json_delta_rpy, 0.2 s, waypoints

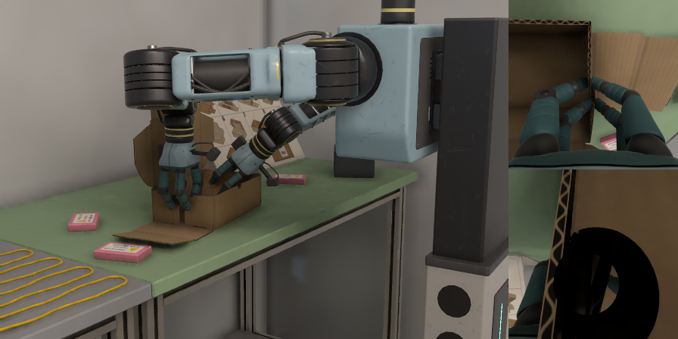R 521 -105 41, 72 10 -69, -14 99 0, 19, tips 19 -15 129, 19 20 130, -19 11 130, -19 -16 130. L 469 114 50, 1 0 -100, -14 99 0, 0, tips 18 2 128, 19 -11 127, -19 -6 131, -19 6 130. Base. Camera -430 1225 417, 53 -82 -20, -84 -54 0

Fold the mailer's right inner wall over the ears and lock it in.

{"right": {"position": {"x": 0.8, "y": -1.7, "z": -1.7}, "rotation": {"roll": -0.2, "pitch": 0.1, "yaw": -0.1}, "grip": 0.00, "thumb": {"thumb_x": 0.0, "thumb_y": 19.0, "thumb_z": -9.0}, "index": {"index_x": 0.0, "index_y": -36.0, "index_z": -20.0}, "middle": {"middle_x": 0.0, "middle_y": -33.5, "middle_z": -23.7}, "ring": {"ring_x": 0.0, "ring_y": 32.6, "ring_z": -19.9}}, "left": {"position": {"x": 0.7, "y": 0.2, "z": -6.7}, "rotation": {"roll": 0.3, "pitch": 0.7, "yaw": 0.1}, "thumb": {"thumb_x": 0.3, "thumb_y": -10.1, "thumb_z": -5.6}, "index": {"index_x": 0.0, "index_y": 14.9, "index_z": -6.9}, "middle": {"middle_x": 0.0, "middle_y": 34.5, "middle_z": -26.2}, "ring": {"ring_x": 0.0, "ring_y": -33.0, "ring_z": -25.3}}, "base": {"forward": 0.1, "left": -0.1, "turn_left": 0.0}}
